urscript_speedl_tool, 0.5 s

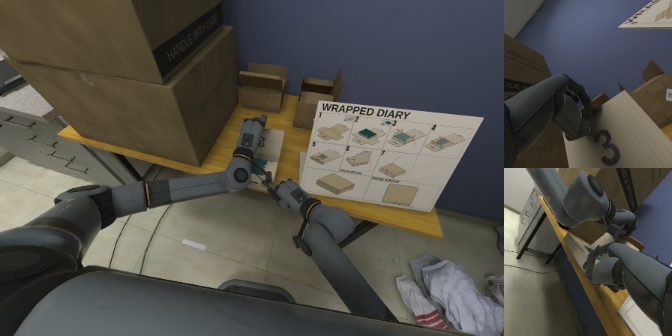R 83 572 305, -26 89 39, -50 -46 73, 0, tips 35 77 94, 30 110 120, 6 41 64, -13 38 59. L 32 436 509, 25 41 88, -11 91 -39, 0, tips 17 -35 108, 24 -49 109, 6 -45 63, -14 -42 57. Base. Head 9 53. Camera 1330, 0 80 60, 100 0 0

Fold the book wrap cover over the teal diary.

speedl(in_tool([0.000, 0.000, 0.000, 0.00, 0.00, 0.00]), a=5) # right
rq_move(255) # right
set_thumb([0.000, 0.000, 0.000]) # right
set_index([0.000, 0.000, 0.000]) # right
set_middle([0.000, 0.000, 0.000]) # right
set_ring([0.000, 0.000, 0.000]) # right
speedl(in_tool([0.000, 0.000, 0.000, 0.00, 0.00, 0.00]), a=5) # left
rq_move(84) # left
set_thumb([-0.001, 0.103, 0.040]) # left
set_index([0.012, -0.126, 0.039]) # left
set_middle([0.000, 0.004, 0.022]) # left
set_ring([0.000, 0.006, 0.017]) # left
set_base([0.000, 0.000, 0.000])
set_head([0.00, 0.00])
